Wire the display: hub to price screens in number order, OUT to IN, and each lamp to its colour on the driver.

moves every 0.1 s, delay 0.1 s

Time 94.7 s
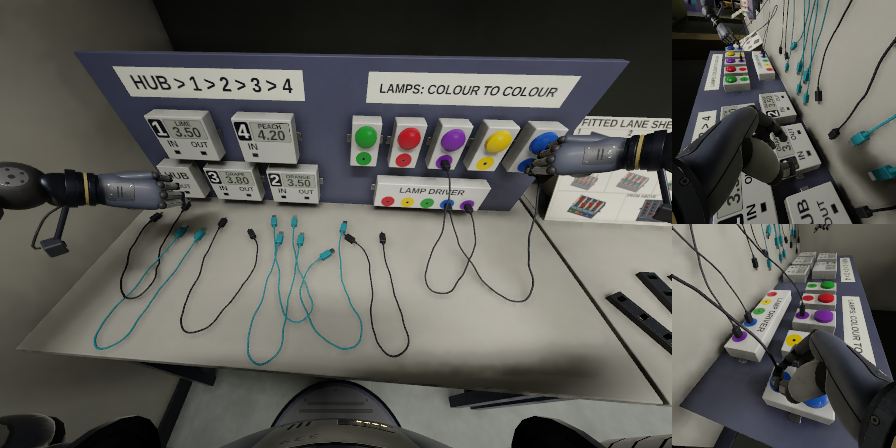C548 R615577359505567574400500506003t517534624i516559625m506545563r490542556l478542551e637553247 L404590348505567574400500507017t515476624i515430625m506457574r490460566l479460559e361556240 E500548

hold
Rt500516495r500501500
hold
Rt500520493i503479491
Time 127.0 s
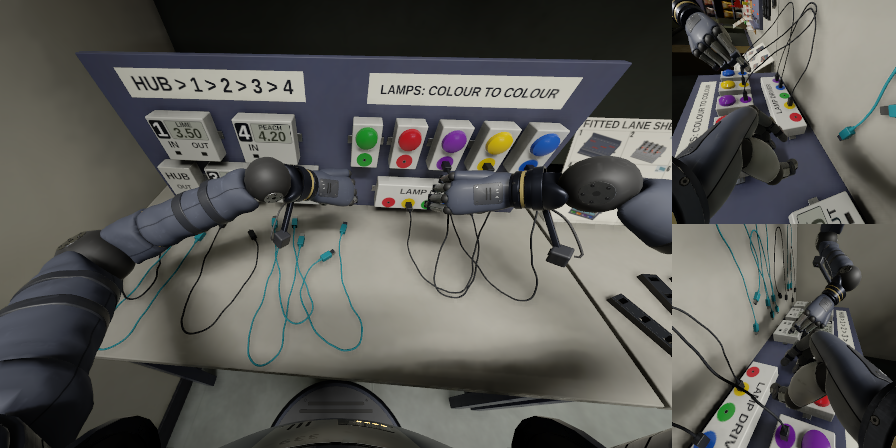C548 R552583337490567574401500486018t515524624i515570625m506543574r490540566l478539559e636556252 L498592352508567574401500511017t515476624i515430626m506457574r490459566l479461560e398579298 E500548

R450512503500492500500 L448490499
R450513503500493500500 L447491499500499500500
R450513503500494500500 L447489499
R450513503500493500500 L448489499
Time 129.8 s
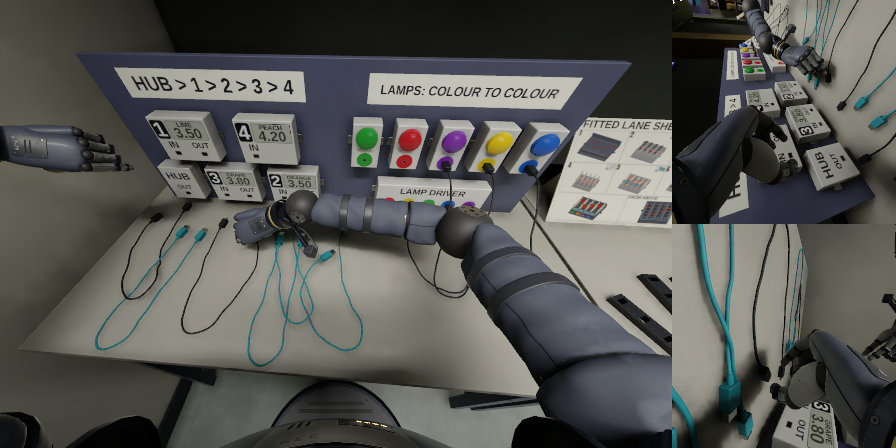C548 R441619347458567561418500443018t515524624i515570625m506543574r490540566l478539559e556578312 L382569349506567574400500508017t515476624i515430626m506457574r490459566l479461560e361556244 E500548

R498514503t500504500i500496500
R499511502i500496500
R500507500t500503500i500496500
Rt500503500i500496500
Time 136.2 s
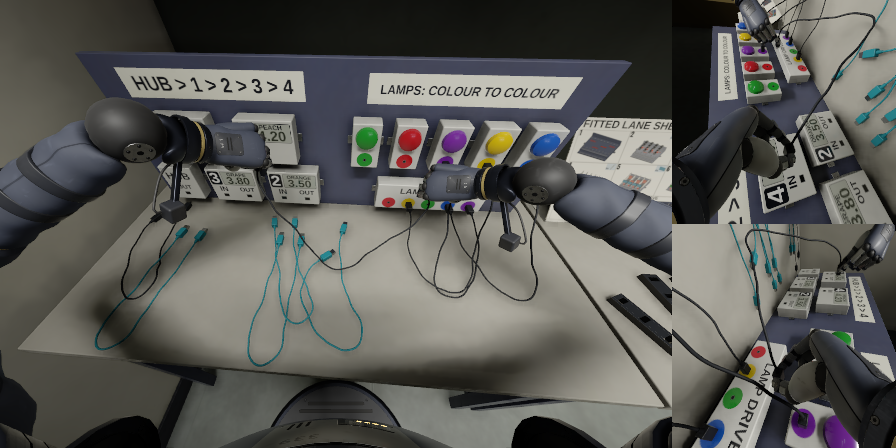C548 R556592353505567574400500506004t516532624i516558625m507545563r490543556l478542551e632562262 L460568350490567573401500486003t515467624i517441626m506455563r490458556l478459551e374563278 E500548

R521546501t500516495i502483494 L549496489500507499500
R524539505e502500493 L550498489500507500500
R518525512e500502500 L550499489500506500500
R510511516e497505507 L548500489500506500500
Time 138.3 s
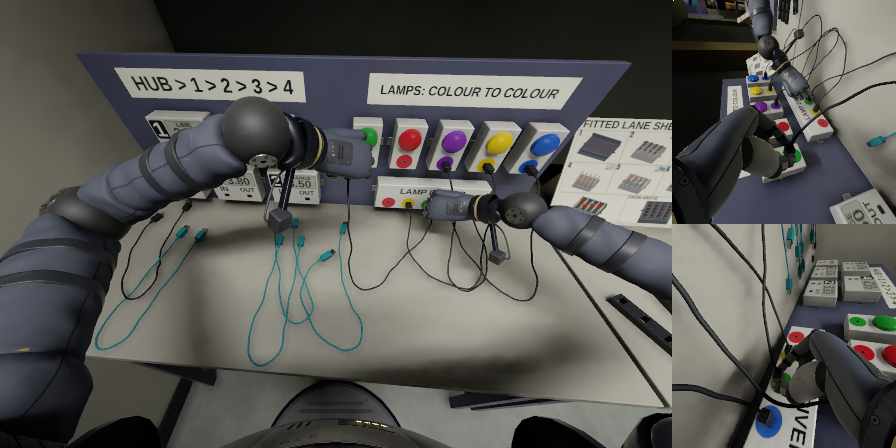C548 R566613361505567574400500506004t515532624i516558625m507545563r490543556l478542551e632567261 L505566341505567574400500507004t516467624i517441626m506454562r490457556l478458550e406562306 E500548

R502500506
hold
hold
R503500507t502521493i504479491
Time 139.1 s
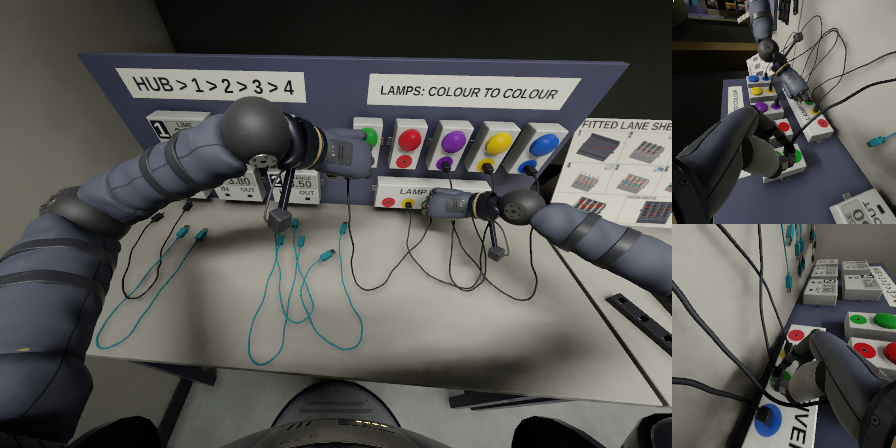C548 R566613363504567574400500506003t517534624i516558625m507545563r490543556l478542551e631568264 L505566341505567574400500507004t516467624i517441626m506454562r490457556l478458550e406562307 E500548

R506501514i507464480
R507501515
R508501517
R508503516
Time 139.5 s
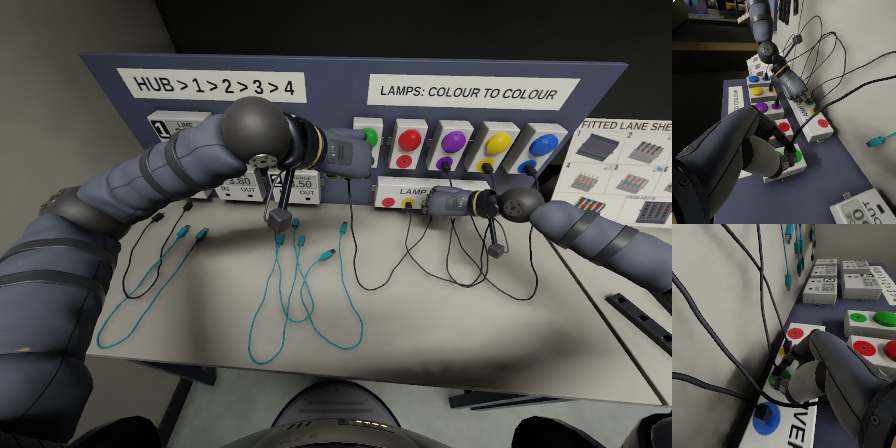C548 R567613365504567574400500505003t517534623i517558626m507545563r490543556l478541551e631568265 L505566341505567574400500507004t518467624i517441625m506454562r490457556l478458550e406562307 E500548

R509503517
hold
hold
R506503511
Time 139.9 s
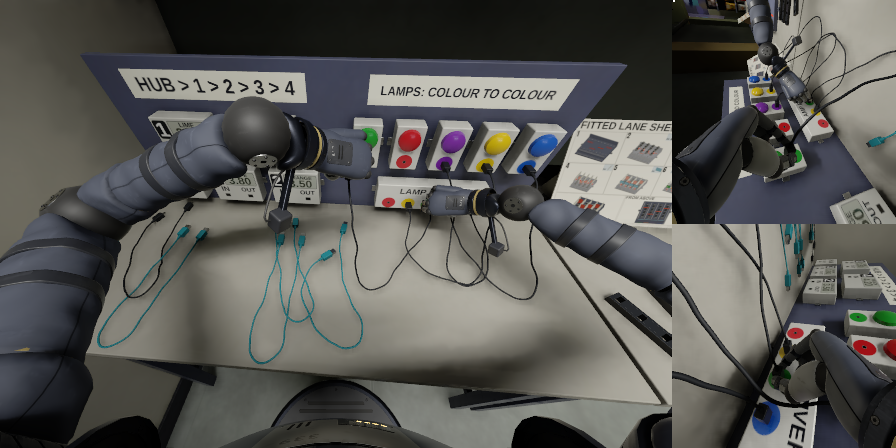C548 R567613366503568573400500505002t518535623i517559626m507545563r490543556l478541551e631569266 L505566341505567574400500507004t518467624i517441625m506454562r490457556l478458550e407563308 E500548

R503502505 Lt501481494
R501502500
R500502496
R499501496
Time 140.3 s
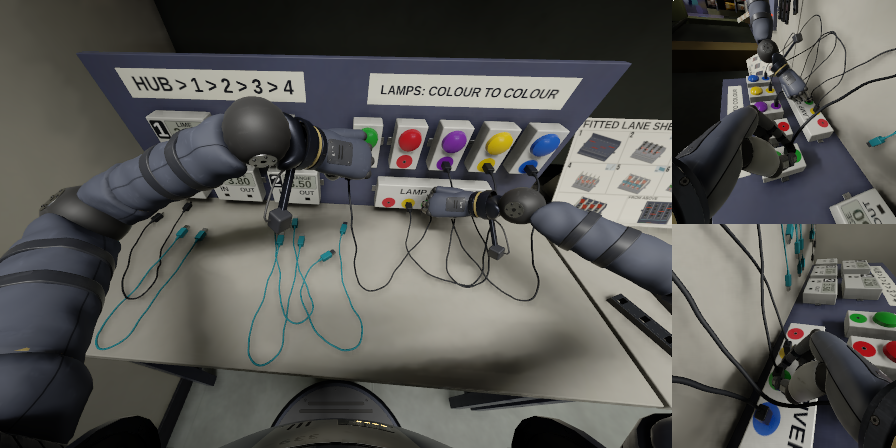C548 R566613363504567574400500506003t516534623i516559626m507545563r490543556l478541551e631568263 L505566341505567574400500507004t517466625i517441626m506454562r490457556l478458550e406562306 E500548

R499501497t504535483i507462479
hold
hold
Rt504532485i506466482m500499500r500500501l500500501
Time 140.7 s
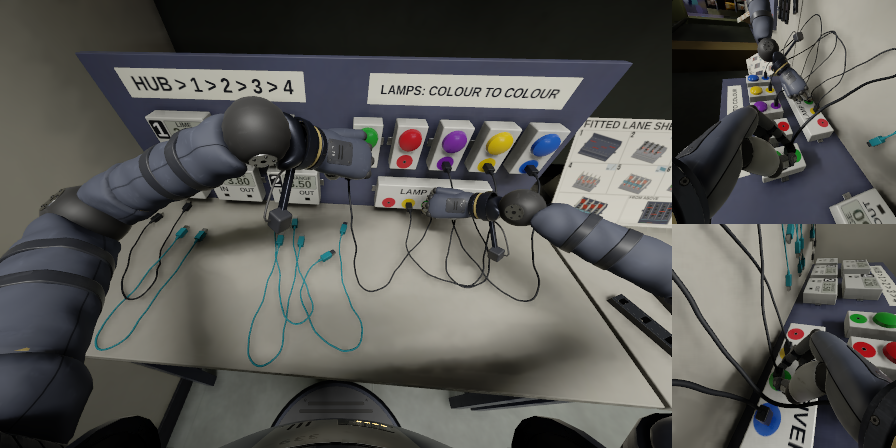C548 R566613363505566575400500506003t515534624i516559626m507545563r490543556l478541551e631568262 L505566341505567574400500507004t517466625i517441626m506454562r490457556l478458550e406562306 E500548

Rt502518494i503481492m500500502r500499504l501499503
Rt501500499i500500498m500499506r500498508l501498507
Rt500494501i499507500m500499507r500499506l500499505
R500500497500500500500t500494501i499507500r500500503l500499503
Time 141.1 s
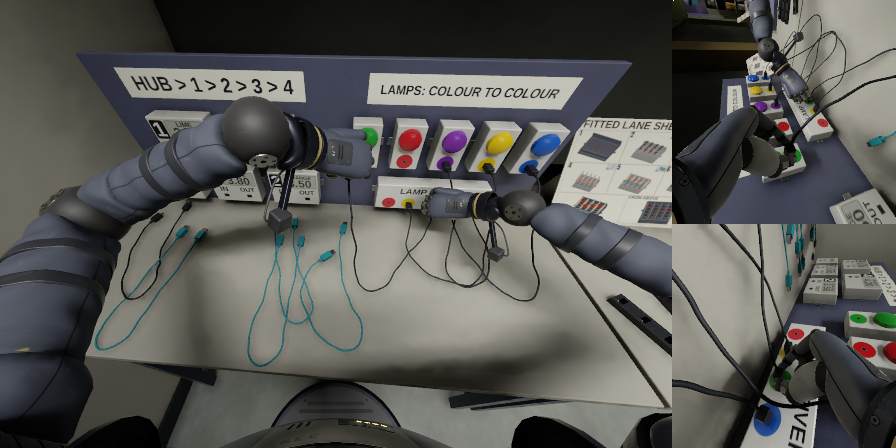C548 R566613363505567574400500507005t515533624i516561625m507544567r490541562l479540556e631568262 L505566341505567574400500507004t517466625i517441626m506454562r490457556l478458550e406562306 E500548

Rt501494501i499506500r500500502l500500502
Rt501498500i500502500m500500502r500500502
hold
R500496498t500497500i500503500m499500502r500499501l501500501 L502502503
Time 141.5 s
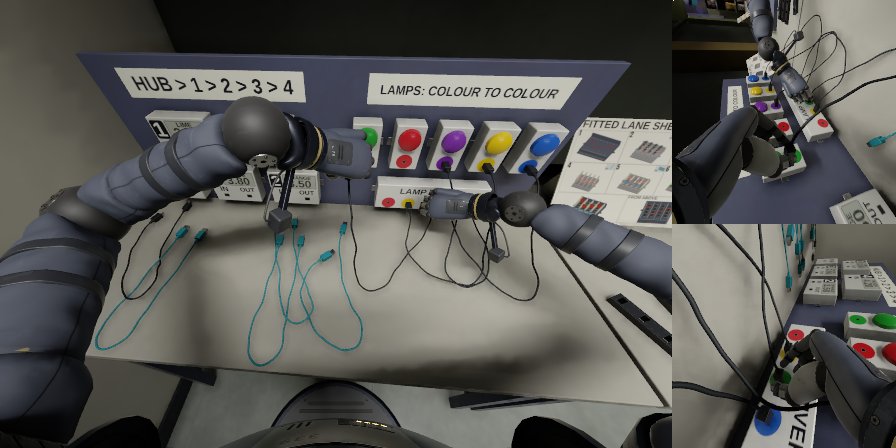C548 R566613362505566575400500507013t515527624i515567625m507544571r490541565l478540558e631568262 L505566341505567574400500507004t517466625i517441626m506454562r490457556l478458550e406562306 E500548

R500489493m499500502r500499501 L506506508
R502478486 L512512515
R504468480m500500502 L517518523
R507461476m500500501 L519520529
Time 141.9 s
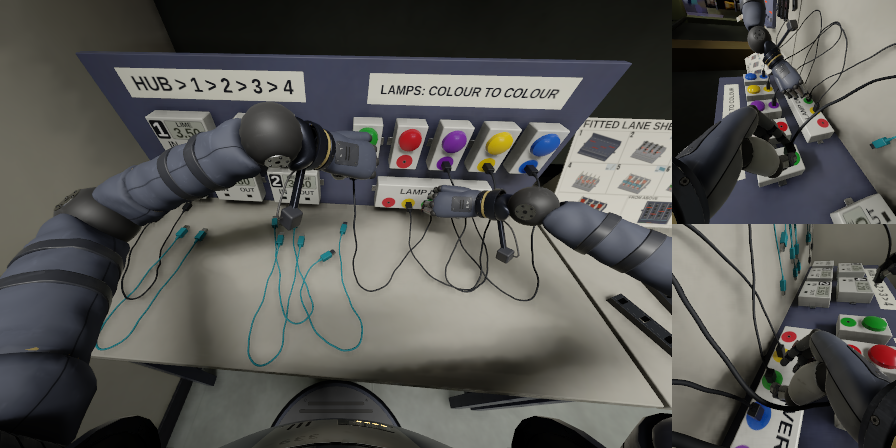C548 R567606358505566575400500507017t515524625i515569625m506544573r490540566l479539559e633565259 L509570346505567574400500507004t517466625i517441626m506454562r490457556l478458550e408564307 E500548

R510457474 L518520532
R512456473 L514515530
R512455473 L509508524
R513457474500501500500 L504503515
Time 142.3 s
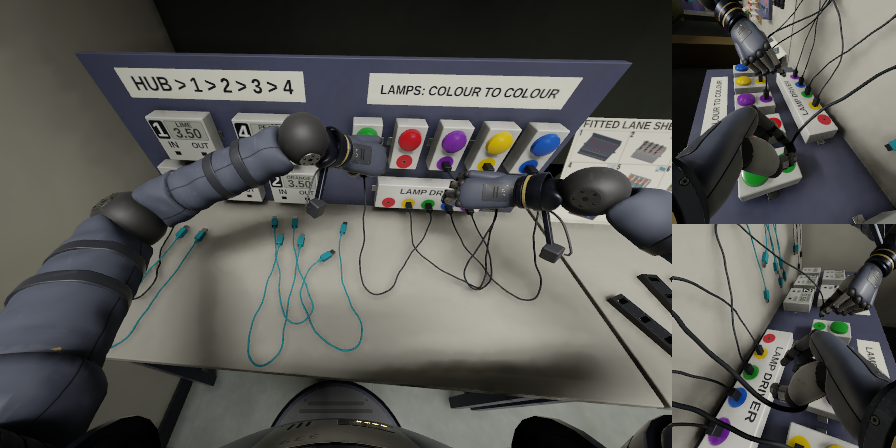C548 R571588347505566575400500507017t515524625i515570625m506544574r490540566l479539559e637558248 L516578359505567574400500507004t517466625i517441626m506454562r490457556l478458550e416568309 E500548

R513459476 Lt500482493
R510465480
R507473485t500499500
R505484491
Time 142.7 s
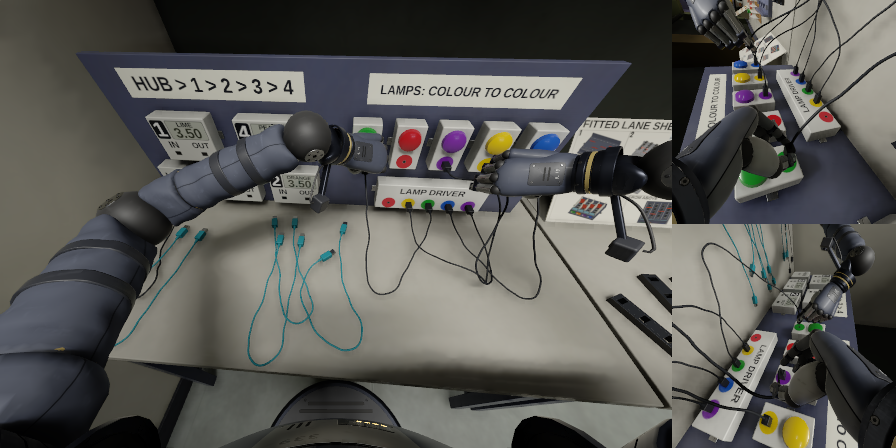C548 R576571337506566575400500508017t515525624i515570625m506544574r490540566l479539559e638552237 L516578361505567574400500507004t516466624i517441626m506454562r490457556l478458550e418568310 E500548

hold
hold
hold
R500500500
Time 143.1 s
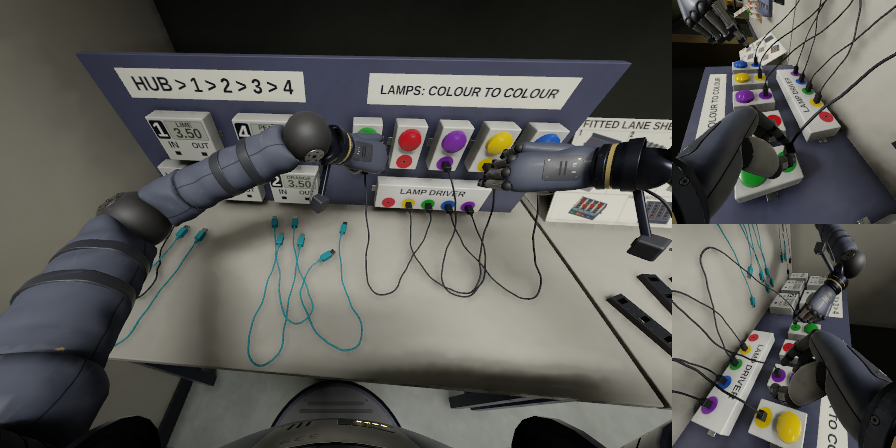C548 R577569336506566575400500507018t515524625i515570625m506544574r490540566l479539559e638551234 L516578361505567574400500507004t515466624i517441626m506454562r490457556l478458550e417568310 E500548

hold
hold
L500499504t503482494
L500499507
L501500507
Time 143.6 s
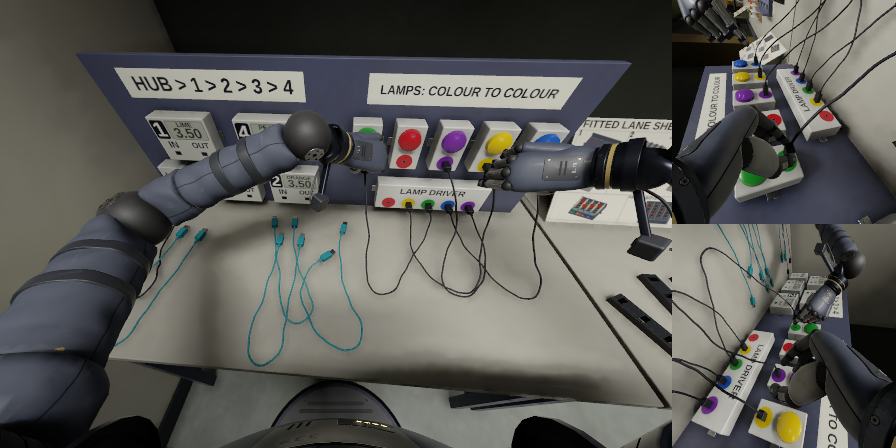C548 R577569336506566575400500508018t515523625i515570625m506544574r490540566l479539559e638551234 L516578363505567574400500507004t516466624i517441626m506454562r490457556l478458550e418568310 E500548

L501500506
L500500505
L499500505
L499500505
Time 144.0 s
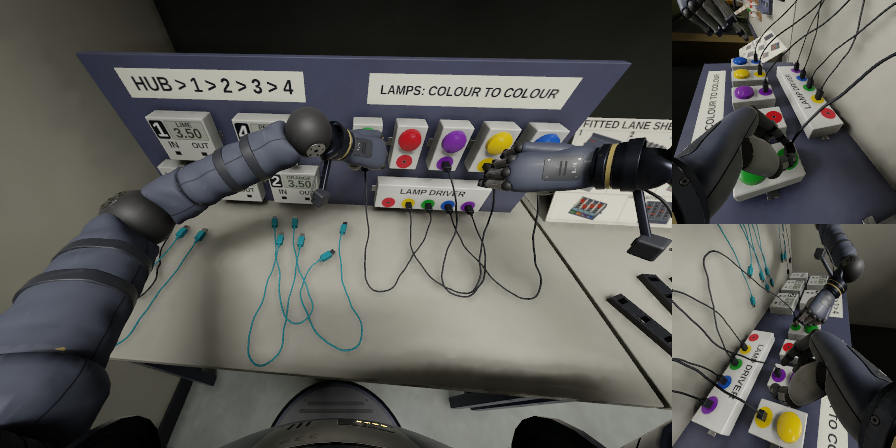C548 R577569336506566575400500508018t515523625i515570625m506544574r490540566l479539559e638551234 L517578365505567574400500507004t516466624i517441626m506454562r490457556l478458550e418568310 E500548

L499500506
hold
hold
hold
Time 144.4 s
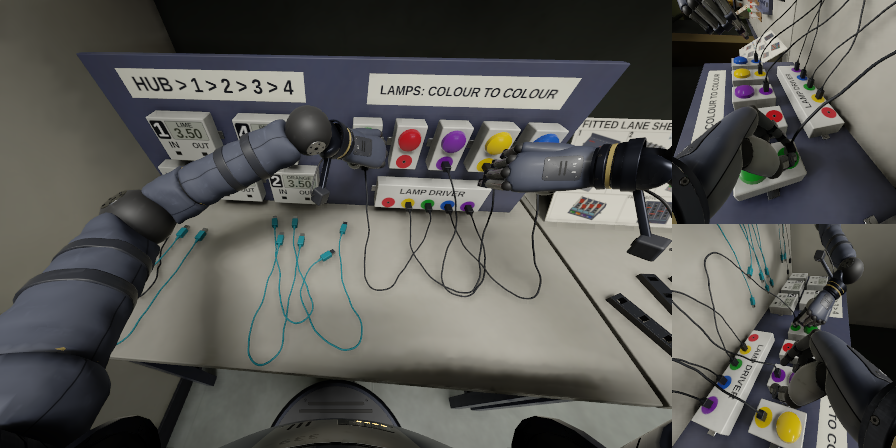C548 R577569336506566575400500508018t515523625i515570625m506544574r490540566l479539559e638551235 L517578366505567574400500507004t518466624i517441626m506454562r490457556l478458550e419568311 E500548

L498501507t501473489i504527488m500501501r500500501l501500501
L497501509t503464483i506536481
L497502510t503464482i507536480
L496502512
L496502513r500500499
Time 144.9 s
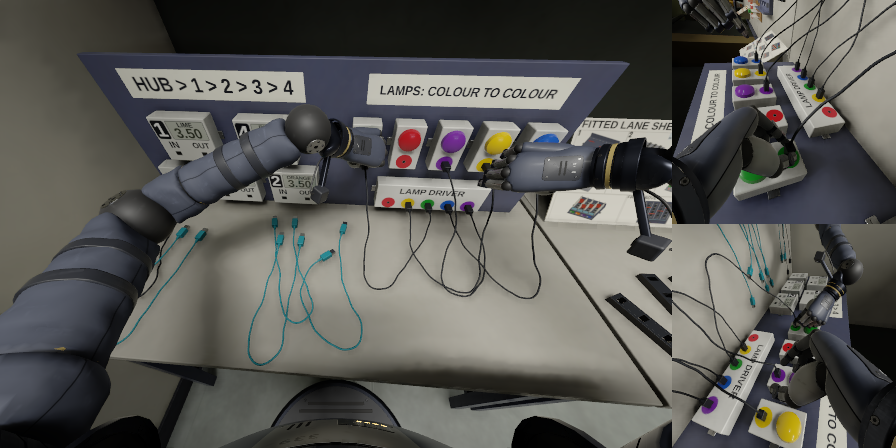C548 R577569336506566575400500508018t515523625i515570625m506544574r490540566l479539559e638551235 L517577367506567574400500508002t518465624i516441626m506455563r490457557l478458551e419568311 E500548

L495503515
L494504516
L493504518
L492504519
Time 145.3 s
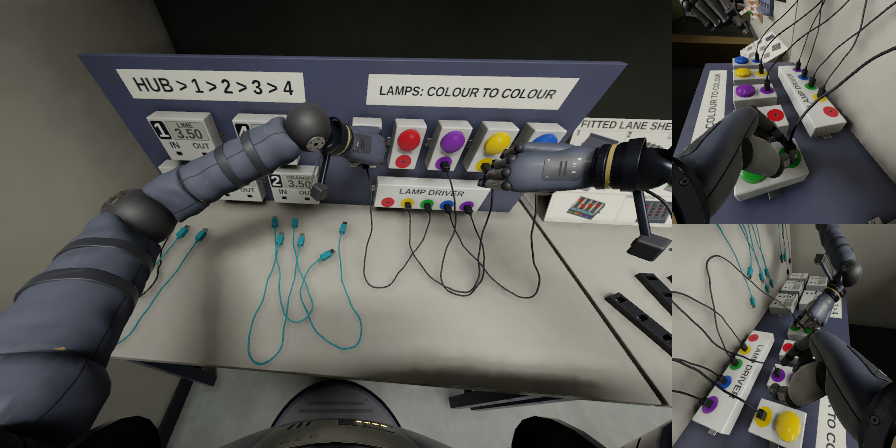C548 R577568336506566575400500508018t515523625i515570625m506544574r490540566l479539559e638551235 L517577368507567574400501508001t521464624i516440626m506455563r490457556l479458551e419568312 E500548

L492505521
L492505521
hold
hold
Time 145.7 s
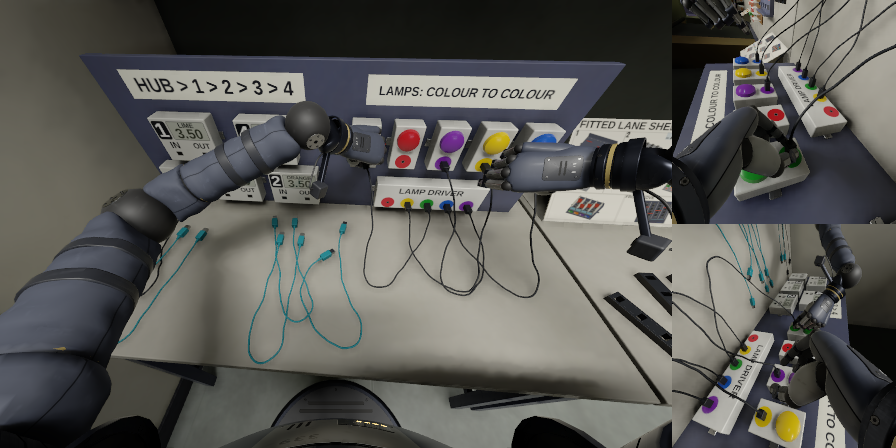C548 R577568336506566575400500508018t515523625i515570625m506544574r490540566l479539559e638551236 L517577369507568573400501509001t523463623i516440626m506455563r490457556l479458551e419568313 E500548

L490506521
L489507521
hold
L490507521
hold
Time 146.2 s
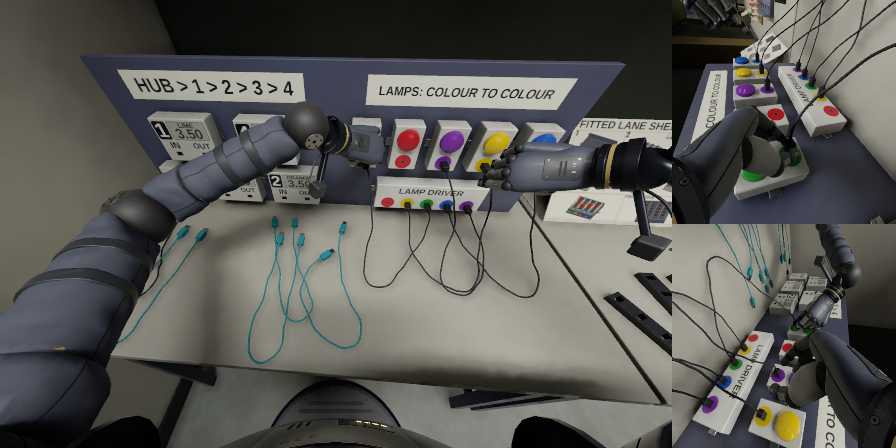C548 R577568336506566575400500508018t515523625i515570625m506544574r490540566l479539559e638551236 L516577370508567573400501510000t523462623i516439626m506455563r490457556l479458551e418568313 E500548

hold
L489508523
L488508524
L488508525
L488508526
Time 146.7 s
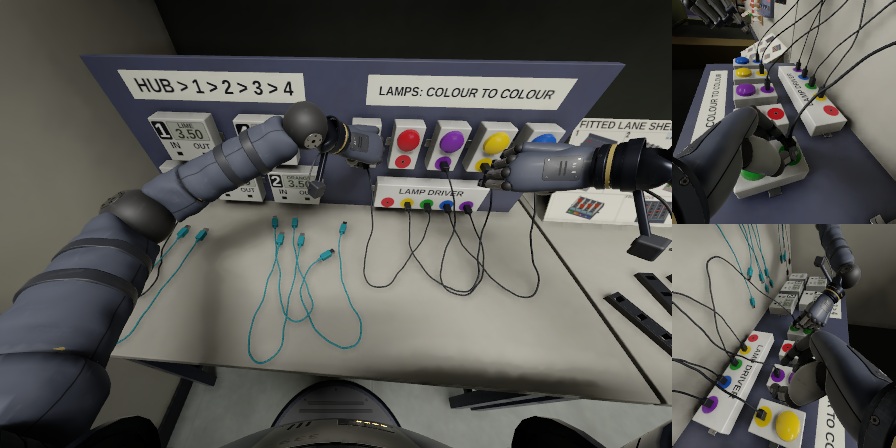C548 R577568336506566575400500508018t515523625i515570625m506544574r490540566l479539559e638551236 L516577370508567573401501510000t524460622i515437626m506455563r490457556l479458551e418568313 E500548

hold
hold
Lt495473486i509542479m500500499
hold
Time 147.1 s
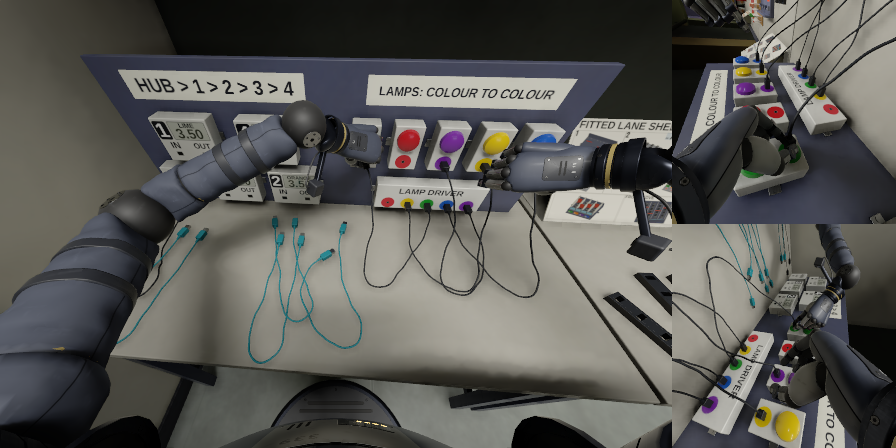C548 R577568336506566575400500508018t515523625i515570625m506544574r490540566l479539559e638551236 L515577371508567573401501510000t526458621i515436626m506455563r490457556l479458551e418568313 E500548

L490509524
L489509526
L488510528
L488510528
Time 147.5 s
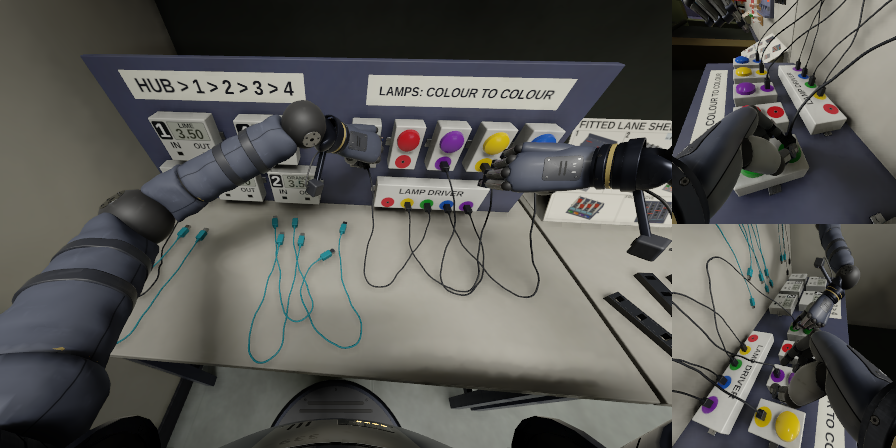C548 R577568336506566575400500508018t515523625i515570625m506544574r490540566l479539559e638551236 L515577371509567573401501511000t527457621i515435626m506455562r490457556l479458551e418568313 E500548

hold
hold
L491510518e498498500
L494509509
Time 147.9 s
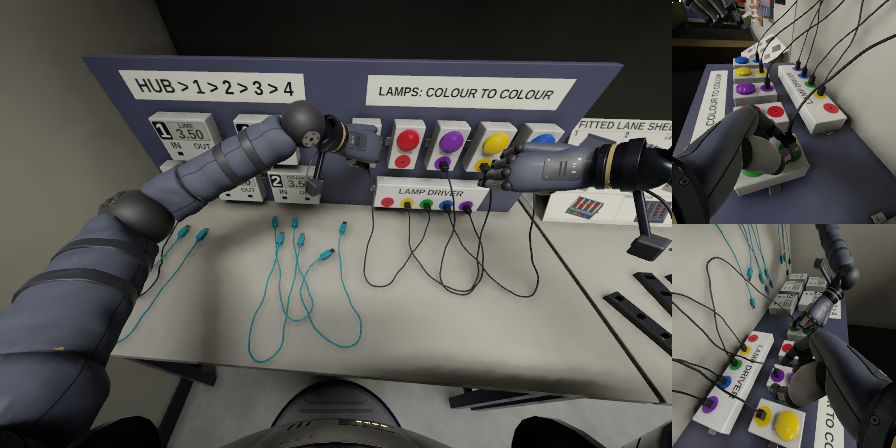C548 R577568336506566575400500508018t515523625i515570625m506544574r490540566l479539559e638551237 L515577372509567574401501511000t527456621i515435626m506455562r490457556l479458551e418568313 E500548

L499506501
L502503493
L503502485
L502501480
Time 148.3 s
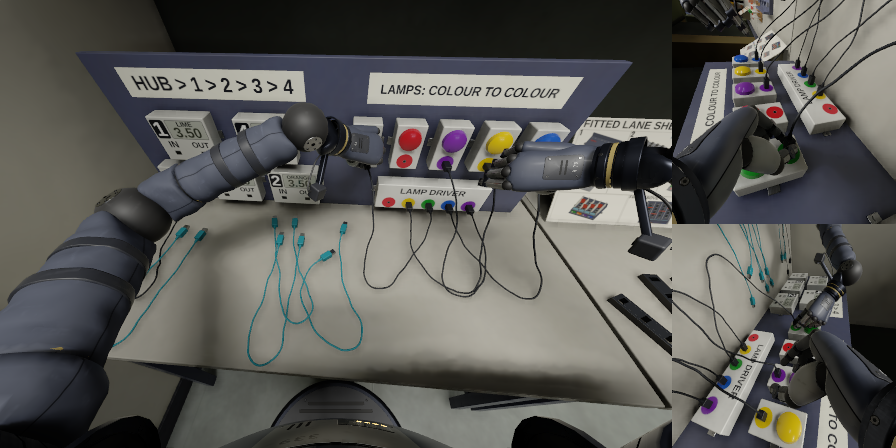C548 R577568336506566575400500508018t515523625i515570625m506544574r490540566l479539559e638551234 L516577367506567574400500508000t524457622i515434627m506455562r490457556l479458551e418567310 E500548

L500499485
Lt498473484i509543478
hold
hold
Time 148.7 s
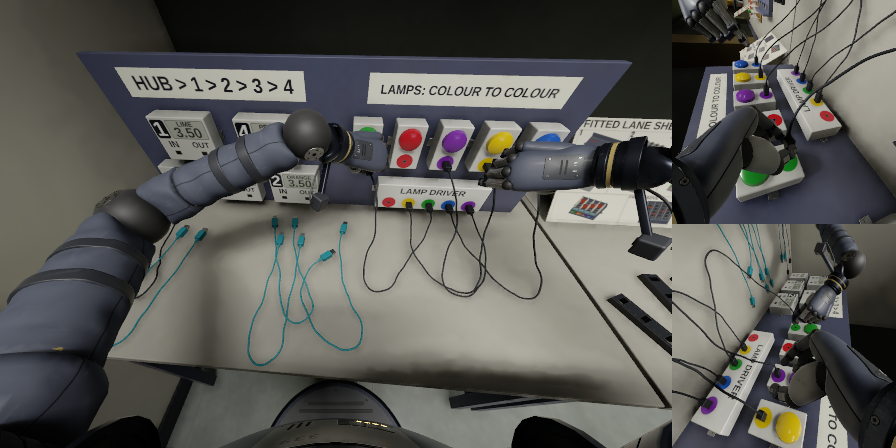C548 R577568336506566575400500508018t515523625i515570625m506544574r490540566l479539559e638551235 L516577362505567574400500507000t524457622i515435627m506455562r490457556l479458551e417567310 E500548

Lt496474486
hold
hold
Lt494476487
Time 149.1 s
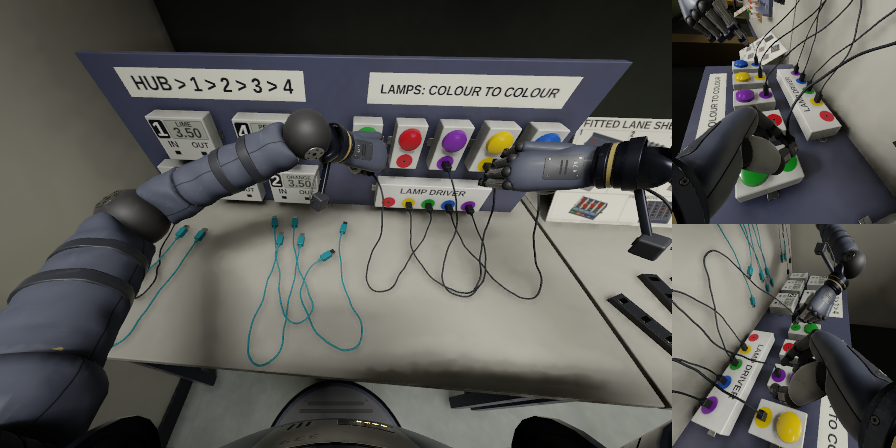C548 R577568336506566575400500508018t515523625i515570625m506544574r490540566l479539559e638551234 L516577362505567574400500507000t527455620i515435627m506455562r490457556l479458551e417567310 E500548

Lt493478489i508541480l500500499
Lt492484493i507535485
Lt491488495i505531488r500499500
Lt491490496i505526491
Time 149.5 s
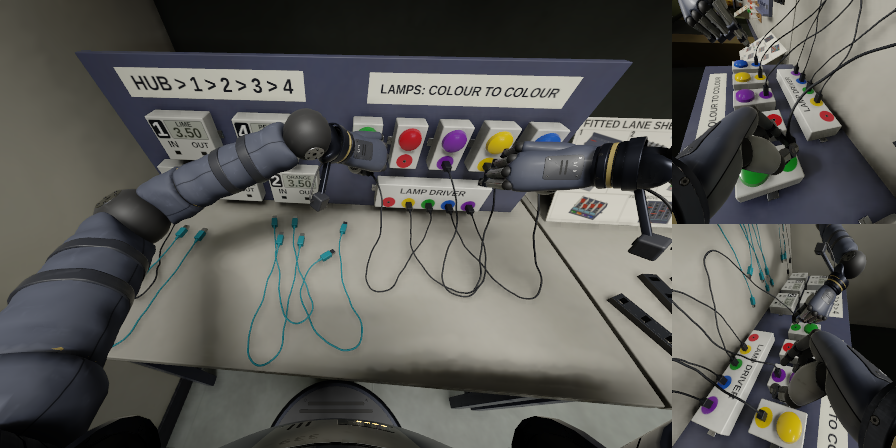C548 R577568336506566575400500508018t515523625i515570625m506544574r490540566l479539559e638551234 L516577362505567574400500507000t527458622i515436627m506455562r490457556l478458551e417567310 E500548

Lt491490496i504522492
Lt494488496i500519494
Lt500487495i498517494
Lt502487496i500516495
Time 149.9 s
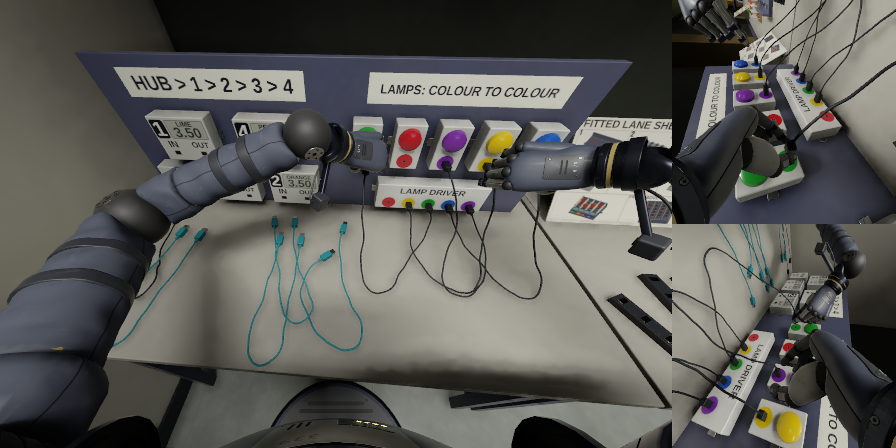C548 R577568336506566575400500508018t515523625i515570625m506544574r490540566l479539559e638551234 L516577362505567574400500507003t519464624i517438627m506455562r490457556l478458550e417567310 E500548

Li501515495
Lt501488496i502514496
hold
hold
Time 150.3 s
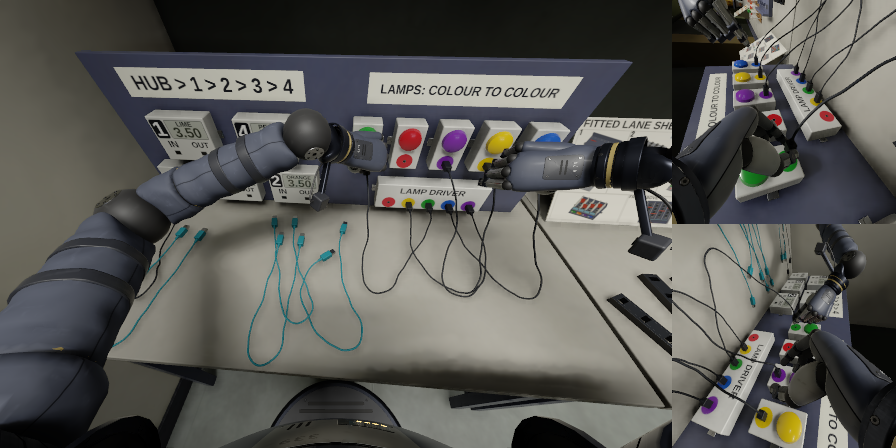C548 R577568336506566575400500508018t515523625i515570625m506544574r490540566l479539559e638551234 L516577362505567574400500507002t522463624i515438626m506455562r490457556l478458550e417567310 E500548

hold
Lt499490496i502513496
L499500502500502500500t499490497
L497499507500507500500
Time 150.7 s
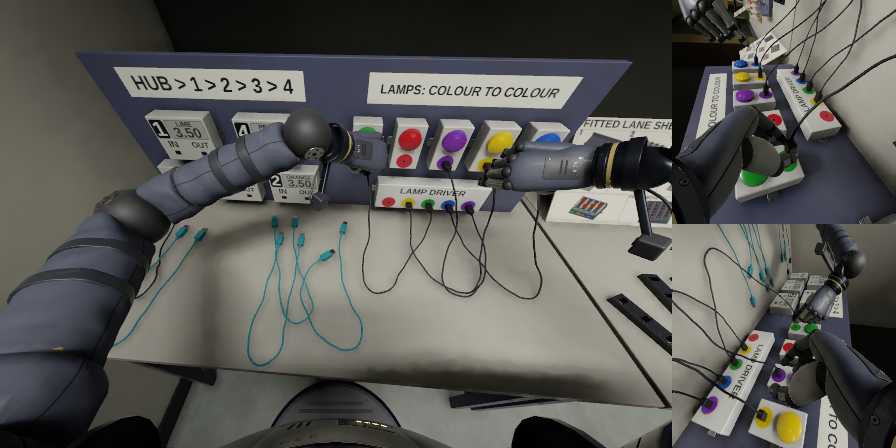C548 R577568336506566575400500508018t515523625i515570625m506544574r490540566l479539559e638551234 L516577362505567574400500507002t523463623i515438627m506455562r490457556l478458550e417567310 E500548

L496498511500508500500
L498498509500505500500
L500499506
L501500505
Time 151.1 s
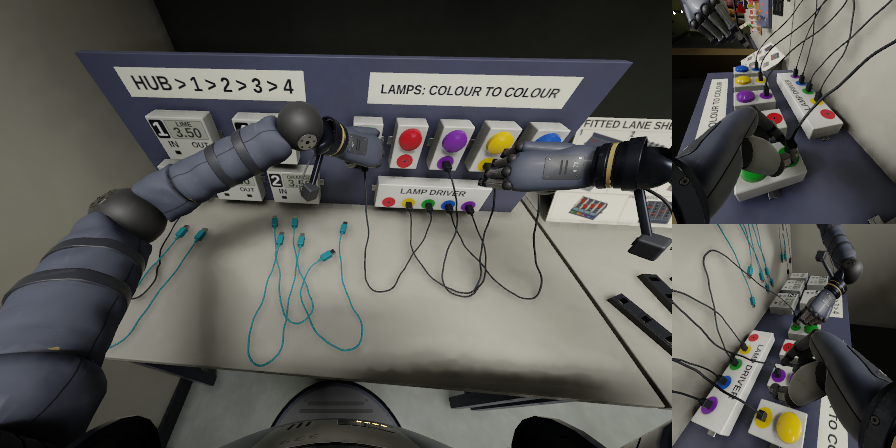C548 R577568336506566575400500508018t515523625i515570625m506544574r490540566l479539559e638551234 L516577366512567573401500516002t523463624i515438626m506455562r490457556l478458550e416567310 E500548

L500500505
L499500505
L498500505
hold
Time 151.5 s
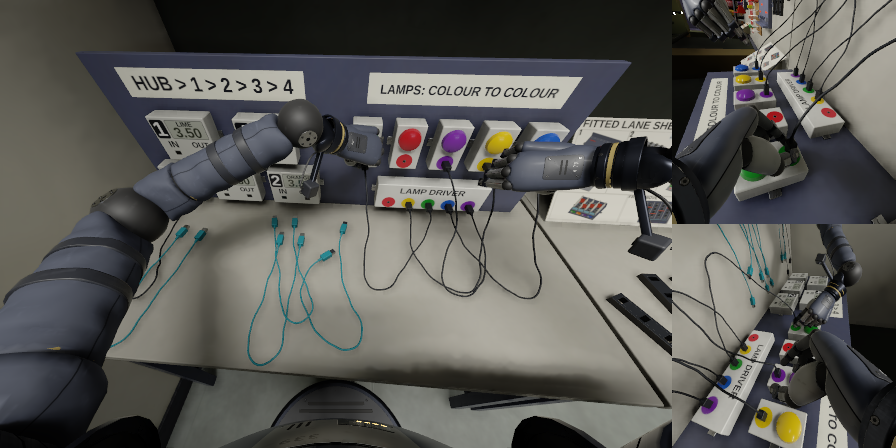C548 R577568336506566575400500508018t515523625i515570625m506544574r490540566l479539559e638551235 L516577367512567573401500516001t524463624i515438626m506455562r490457556l478458550e417566310 E500548

L499501504
hold
hold
L498502506t498485494i502514496l500500501
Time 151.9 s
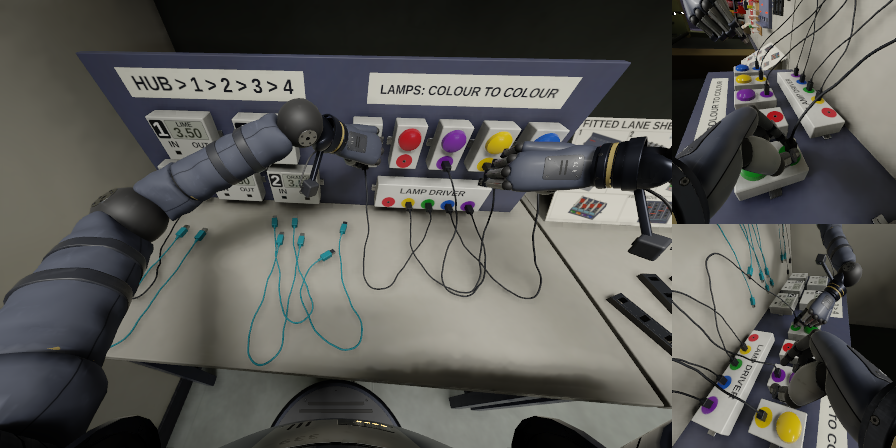C548 R577568336506566575400500508018t515523625i515570625m506544574r490540566l479539559e638551235 L516577367512567573401500516001t524463624i515438626m506455562r490457556l478458550e417566310 E500548

L498502509t499478491i503520493m500500501
L497502511t499478491i504521493
L496503512t498481492i504523492
Lt496485493i505526491m500499500
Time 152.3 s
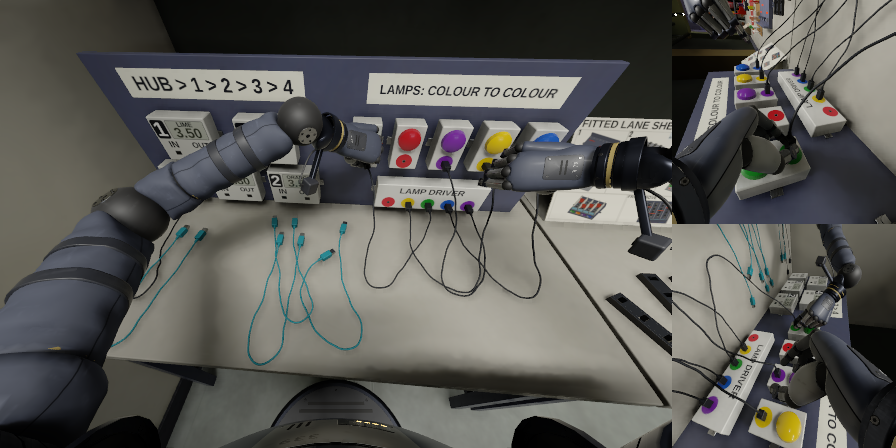C548 R577568336506566575400500508018t515523625i515570625m506544574r490540566l479539559e638551235 L516576369513567573401500517000t527457622i515435627m506455563r490457556l478458551e417566311 E500548

hold
Lt493487495i503528490
hold
hold
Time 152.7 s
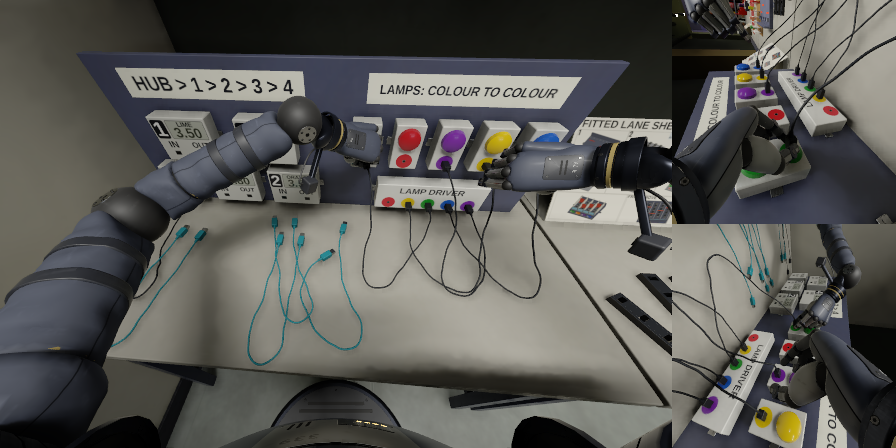C548 R577568336506566575400500508018t515523625i515570625m506544574r490540566l479539559e638551235 L516576369513567573401501517000t527457621i515435627m506455563r490457556l478458551e417566311 E500548

hold
hold
hold
L495504509501504500500t496482492i506531488
L494504511502509500500t497473485i508540481
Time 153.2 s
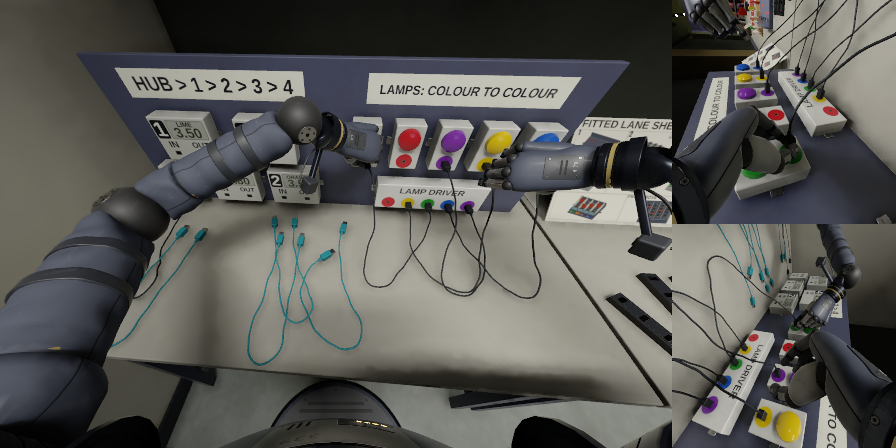C548 R577568336506566575400500508018t515523625i515570625m506544574r490540566l479539559e638551235 L516576369513567573401501517000t527457622i515435627m507455563r490457556l478458551e417566311 E500548

L493504512503512501500t497472484i509541480
L493505512503512501500t495474485i509541479
L493505512502512501500t493477487i509542479
L493505512502511501500
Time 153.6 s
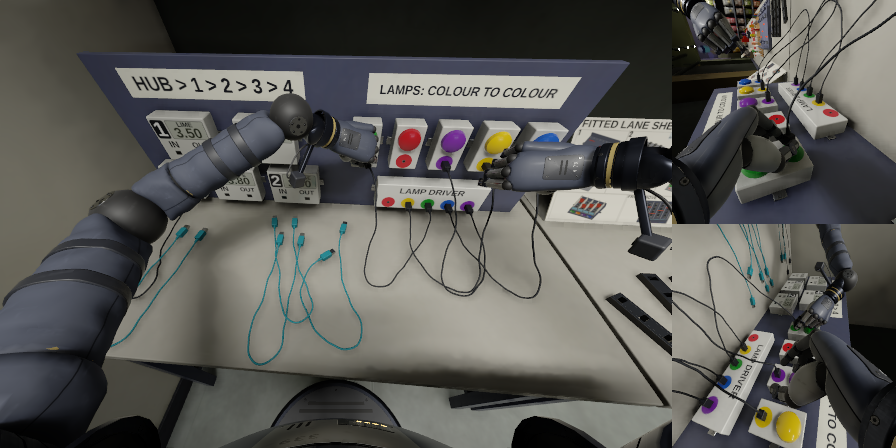C548 R577568336506566575400500508018t515523625i515570625m506544574r490540566l479539559e638551235 L515576370526565572406500534000t530453619i515435627m507455563r490457556l478458551e416568310 E500548

L493506511502506500500
L494506510501501500500t491479489
L495505510
hold
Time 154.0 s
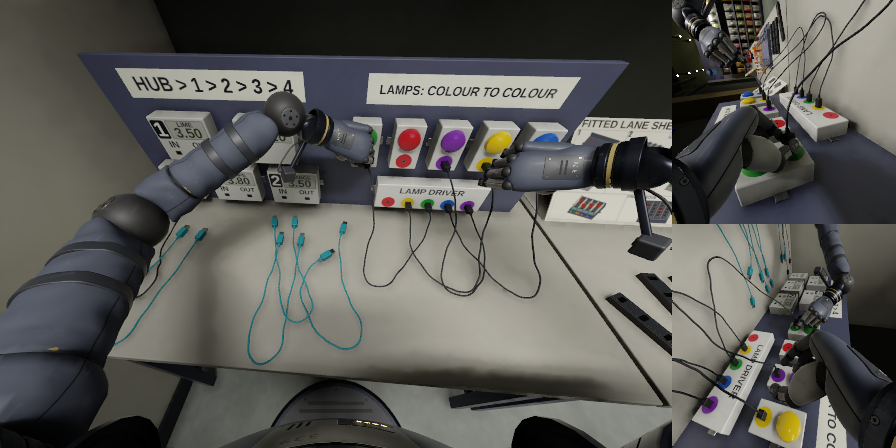C548 R577568336506566575400500508018t515523625i515570625m506544574r490540566l479539559e638551235 L515576371534563570411499545000t531452619i515435627m507455563r490457556l478458551e416569310 E500548

L496505509500497501500t489483491i508540481
L497505507499493501500t487488495i506534486l500500499
L498505504498488501500t486492497i505530488
L499504502498486500500t486494498i505527490e497493500
